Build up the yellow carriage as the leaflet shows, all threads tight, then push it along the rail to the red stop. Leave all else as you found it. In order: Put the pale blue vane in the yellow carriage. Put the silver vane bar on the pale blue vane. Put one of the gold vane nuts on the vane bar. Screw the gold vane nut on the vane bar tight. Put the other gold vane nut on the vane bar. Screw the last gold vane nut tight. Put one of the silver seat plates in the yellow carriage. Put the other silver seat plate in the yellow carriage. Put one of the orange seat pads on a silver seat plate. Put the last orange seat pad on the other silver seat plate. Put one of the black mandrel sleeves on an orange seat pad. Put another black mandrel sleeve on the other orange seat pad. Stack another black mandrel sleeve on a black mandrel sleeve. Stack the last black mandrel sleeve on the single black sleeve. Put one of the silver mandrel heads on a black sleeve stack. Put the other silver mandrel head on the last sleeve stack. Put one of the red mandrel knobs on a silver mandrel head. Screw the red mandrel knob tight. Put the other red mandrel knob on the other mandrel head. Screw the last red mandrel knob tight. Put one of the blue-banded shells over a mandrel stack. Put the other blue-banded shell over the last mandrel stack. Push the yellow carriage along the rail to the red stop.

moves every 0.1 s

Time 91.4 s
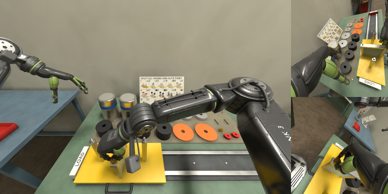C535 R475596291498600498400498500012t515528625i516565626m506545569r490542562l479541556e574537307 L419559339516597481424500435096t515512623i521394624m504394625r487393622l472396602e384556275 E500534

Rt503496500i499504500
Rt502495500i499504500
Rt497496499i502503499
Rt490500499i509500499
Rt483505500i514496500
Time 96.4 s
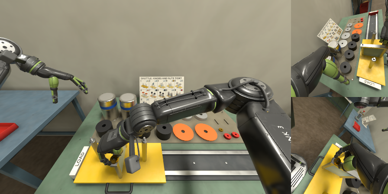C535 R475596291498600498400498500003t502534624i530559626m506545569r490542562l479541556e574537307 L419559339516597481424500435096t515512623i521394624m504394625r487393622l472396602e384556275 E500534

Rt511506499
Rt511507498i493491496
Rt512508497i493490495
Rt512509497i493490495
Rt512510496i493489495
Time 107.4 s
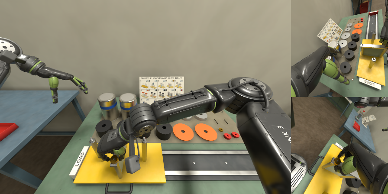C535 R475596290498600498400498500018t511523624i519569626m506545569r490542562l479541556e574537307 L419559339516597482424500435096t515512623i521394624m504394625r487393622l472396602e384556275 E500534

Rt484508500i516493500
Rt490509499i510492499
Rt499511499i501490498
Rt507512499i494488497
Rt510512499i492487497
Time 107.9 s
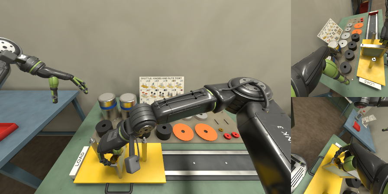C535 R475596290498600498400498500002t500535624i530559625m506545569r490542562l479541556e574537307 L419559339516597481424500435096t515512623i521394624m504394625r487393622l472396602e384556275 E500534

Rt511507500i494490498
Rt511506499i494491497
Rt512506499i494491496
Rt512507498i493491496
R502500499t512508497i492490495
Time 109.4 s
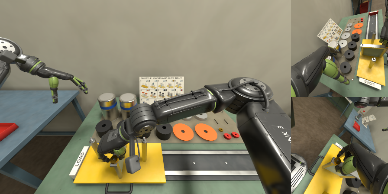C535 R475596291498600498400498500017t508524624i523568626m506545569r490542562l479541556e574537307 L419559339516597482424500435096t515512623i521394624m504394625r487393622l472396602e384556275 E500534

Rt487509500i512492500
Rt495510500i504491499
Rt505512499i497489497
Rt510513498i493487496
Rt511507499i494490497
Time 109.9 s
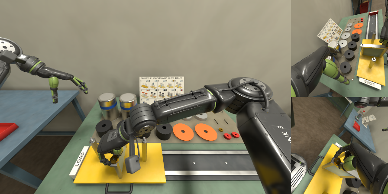C535 R475596291498600498400498500002t501535624i530559625m506545569r490542562l479541556e574537307 L419559339516597481424500435096t515512623i521394624m504394625r487393622l472396602e384556275 E500534

Ri494490497
Rt511506499i494491496
Rt511507498i493491496
Rt512508498i492491496
Rt512509497i492490496
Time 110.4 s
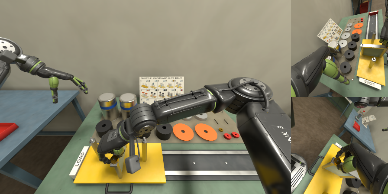C535 R475596291498600498400498500008t506531624i523563626m506545569r490542562l479541556e574537307 L419559339516597481424500435096t515512623i521394624m504394625r487393622l472396602e384556275 E500534

Rt513510497i493489496
Rt512511496i495488496
hold
R501499498t504499500i498500500
Rt502496500i499503500
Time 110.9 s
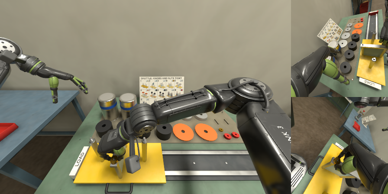C535 R475597291498600498400498500013t515527624i515566626m506545569r490542562l479541556e574537307 L419559339516597481424500435096t515512623i521394624m504394625r487393622l472396602e384556275 E500534

Rt501495500i499505500
Rt498496500i503503500
Rt490500500i509500500
Rt484505500i514495500
Rt484508500i514492500
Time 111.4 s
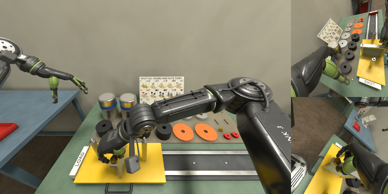C535 R475596291498600498400498500015t504526625i526566626m506545569r490542562l479541556e574537307 L419559339516597481424500435096t515512623i521394624m504394625r487393622l472396602e384556275 E500534

Rt492509499i508492499
Rt502511499i500490498
Rt509513499i494488497
Rt510512499i493488497
Rt510506499i494491497
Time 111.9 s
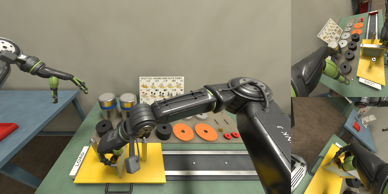C535 R475596290498600498400498500002t501535624i529559626m506545569r490542562l479541556e574537307 L419559339516597481424500435096t515512623i521394624m504394625r487393622l472396602e384556275 E500534

Rt510506499i494491497
Rt512506498i494491496
Rt512507498i493491496
Rt512508497i493491495
Rt512510497i493490496
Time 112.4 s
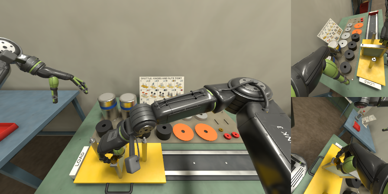C535 R475597291498600498400498500009t508530624i522563626m506545569r490542562l479541556e574537307 L419559339516597481424500435096t515512623i521394624m504394625r487393622l472396602e384556275 E500534

Rt511511496i494489496
Rt510512496
hold
Rt503498500i498502500
Rt502495500i499505500
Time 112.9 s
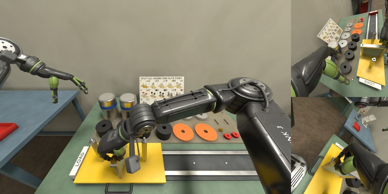C535 R475597291498600498400498500013t515527624i515565626m506545569r490542562l479541556e574538307 L419559339516597481424500435096t515512623i521394624m504394625r487393622l472396602e384556275 E500534

Rt500496500
Rt493498500i506502500
Rt486503500i513498500
Rt483507500i516493500
Rt488509500i511492500
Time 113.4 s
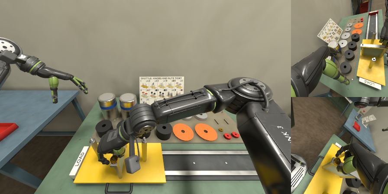C535 R475596291498600498400498500012t501527624i529565626m506545569r490542562l479541556e574537307 L419559339516597481424500435096t515512623i521394624m504394625r487393622l472396602e384556275 E500534

Rt497510500i502491499
Rt506512499i495488497
Rt511512498i493487496
Rt511507499i494490497
hold
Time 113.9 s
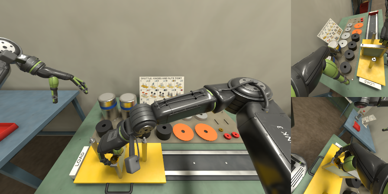C535 R475597291498600498400498500002t502535624i529560626m506545569r490542562l479541556e574537307 L419559339516597481424500435096t515512623i521394624m504394625r487393622l472396602e384556275 E500534

Rt511506499i493491496
Rt512506498i493491496
Rt512507498i492490496
Rt513508497i493490496
Rt513510497i494489496
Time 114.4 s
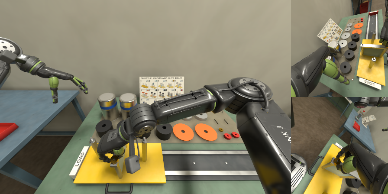C535 R475597291498600498400498500010t508529624i520564626m506545569r490542562l479541556e574537307 L419559339516597481424500435096t515512623i521394624m504394625r487393622l472396602e384556275 E500534

Ri496488496
Rt510512496
Rt505498500i498501500
Rt504495500i499504500
Rt502495500i499505500
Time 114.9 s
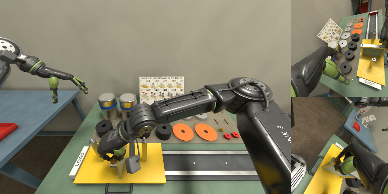C535 R475597290498600498400498500016t516525624i515567626m506545569r490542562l479541556e574537307 L419559339516597481424500435096t515512623i521394624m504394625r487393622l472396602e384556275 E500534

Rt496497500i503503500
Rt488501500i510499500
Rt483505500i515494500
Rt485508500i514492500
Rt494509500i507491499
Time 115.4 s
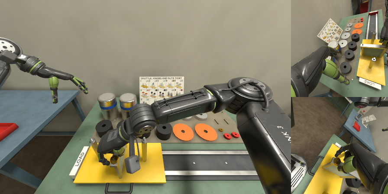C535 R475596291498600498400498500010t498529624i531563626m506545569r490542562l479541556e574537307 L419559339516597481424500435096t515512623i521394624m504394625r487393622l472396602e384556275 E500534

Rt503512499i498489498
Rt510513499i493487497
Rt511508499i493490497
Rt510506500
Rt511506499i494492496
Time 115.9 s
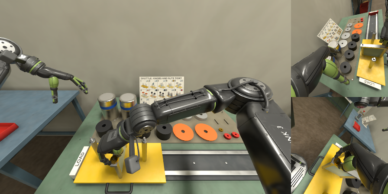C535 R475596290498600498400498500003t502534624i528559626m506545569r490542562l479541556e574537307 L419559339516597481424500435096t515512623i521394624m504394625r487393622l472396602e384556275 E500534

Rt511507498i493491496
Rt512508498i493491496
Rt512509497i493490496
Rt512510497i494489496
Rt512511496i495489496
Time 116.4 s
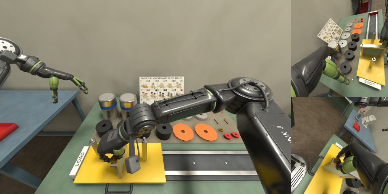C535 R475597291498600498400498500011t510528625i519564626m506545569r490542562l479541556e574537307 L419559339516597481424500435096t515512623i521394624m504394625r487393622l472396602e384556275 E500534

Ri497488496
Rt505500500i497501500
Rt503497500i498503500
Rt502496500i499505500
Rt498497499i501503499
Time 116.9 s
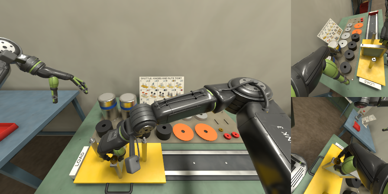C535 R475596290498600498400498500017t516525624i515568626m506545569r490542562l479541556e574537307 L419559339516597482424500435096t515512623i521394624m504394625r487393622l472396602e384556275 E500534

Rt491499499i507501499
R501500499t484503500i513497500
Rt483507500i515493500
Rt490509500i510492500
Rt500511500i502490499
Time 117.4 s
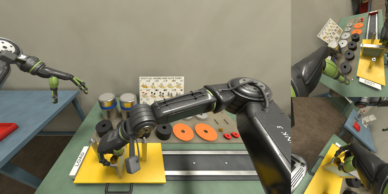C535 R475597290498600498400498500008t498531624i532562625m506545569r490542562l479541556e574538307 L419559339516597481424500435096t515512623i521394624m504394625r487393622l472396602e384556275 E500534

Rt508513499i495488497
Rt510512499i492487497
Rt510507499i493490497
Rt511506499i494491497
Rt512506499i494491496
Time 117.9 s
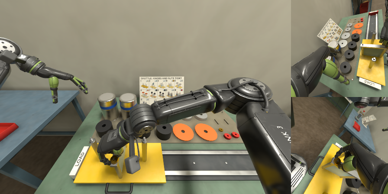C535 R475597291498600498400498500004t502534624i528560626m506545569r490542562l479541556e574538307 L419559339516597481424500435096t515512623i521394624m504394625r487393622l472396602e384556275 E500534

Rt512507498i493491496
Rt513508497i493490495
Rt513509497i493489496
Rt512511497i494488496
Rt510512496
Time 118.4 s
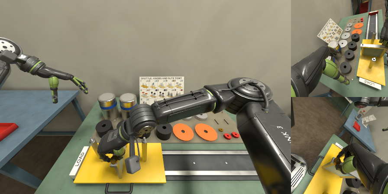C535 R475597291498600498400498500011t512529625i518565626m506545569r490542562l479541556e574538307 L419559339516597481424500435096t515512623i521394624m504394625r487393622l472396602e384556275 E500534

Rt508513496i498487496
Rt503498500i498501500
Rt502495500i499504500
Rt500495500i499504500
Rt495497499i505503499
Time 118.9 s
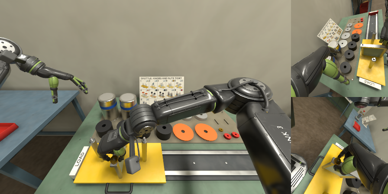C535 R475597290498600498400498500018t516524624i515568626m506545569r490542562l479541556e574538307 L419559339516597482424500435096t515512623i521394624m504394625r487393622l472396602e384556275 E500534

Rt487501500i511499500
Rt483506500i516494500
Rt486509500i512492500
Rt495510500i504491499
Rt505512499i497489498
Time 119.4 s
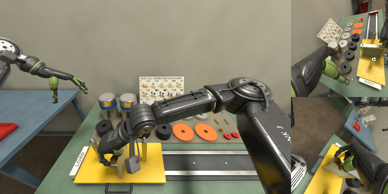C535 R475597290498600498400498500005t498532624i531560625m506545569r490542562l479541556e574538307 L419559339516597481424500435096t515512623i521394624m504394625r487393622l472396602e384556275 E500534

Rt510513499i493487497
Rt511507499i494490497
Ri494491497
Rt511507498i494491496
Rt511507498i493491496
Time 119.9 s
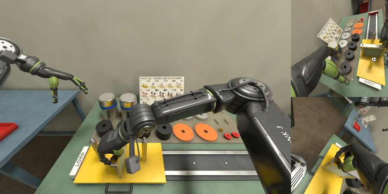C535 R475597290498600498400498500005t503533624i527560626m506545569r490542562l479541556e574538307 L419559339516597481424500435096t515512623i521394624m504394625r487393622l472396602e384556275 E500534

Rt512508498i493491496
Rt513509497i493490496
Rt513510497i494489496
Rt512512496i495488496
Rt510513496
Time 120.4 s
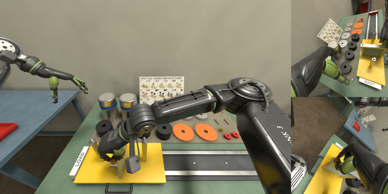C535 R475597291498600498400498500011t513528624i516564626m506545569r490542562l479541556e574538307 L419559339516597481424500435096t515512623i521394624m504394625r487393622l472396602e384556275 E500534

Rt505499500i498501500
Rt503496500i499504500
Rt502495500i499505500
Rt497497499i502503499
Rt490500500i509500500
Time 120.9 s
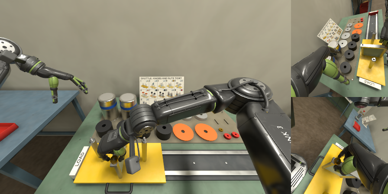C535 R475597290498600498400498500018t515524624i516569625m506545569r490542562l479541556e574538307 L419559339516597482424500435096t515512623i521394624m504394625r487393622l472396602e384556275 E500534

Rt484505500i515495500
Rt484508500i515492500
Rt491509500i508491499
Rt501511499i499490498
Rt509513499i493488497
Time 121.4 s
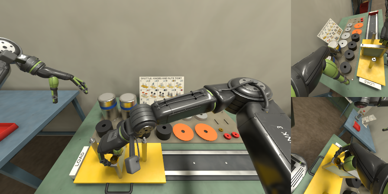C535 R475597290498600498400498500002t500535624i531559625m506545569r490542562l479541556e574538307 L419559339516597481424500435096t515512623i521394624m504394625r487393622l472396602e384556275 E500534

Rt510512499i492488497
Rt510506500i494491498
Rt511506499i495491497
Rt512506498i494491496
Rt512507498i493491496
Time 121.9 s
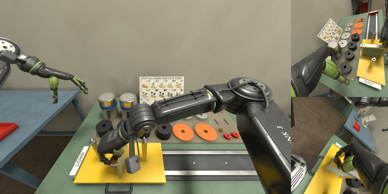C535 R475597291498600498400498500006t504532624i526561626m506545569r490542562l479541556e574538307 L419559339516597481424500435096t515512623i521394624m504394625r487393622l472396602e384556275 E500534

Rt512508497i492491495
Rt512510497i493490496
Rt512511496i495489496
Ri497488496
Rt508513496
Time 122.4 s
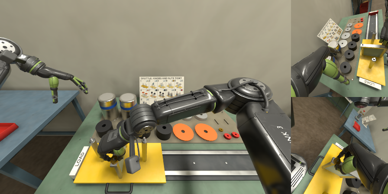C535 R475597291498600498400498500012t515528624i516564625m506545569r490542562l479541556e574538307 L419559339516597481424500435096t515512623i521394624m504394625r487393622l472396602e384556275 E500534

Rt503498500i498502500
Rt502495500i499505500
Rt499495500i500505500
Rt492498500i506502500
Rt486503500i513497500
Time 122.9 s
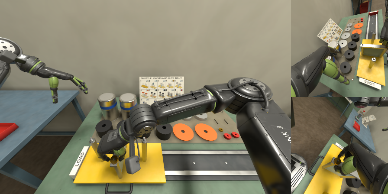C535 R475597290498600498400498500019t512523624i518569626m506545569r490542562l479541556e574538307 L419559339516597482424500435096t515512623i521394624m504394625r487393622l472396602e384556275 E500534

Rt483507500i516493500
Rt488509500i511492500
Rt497510500i503491499
Rt506512499i495488498
Rt510513498i492487496
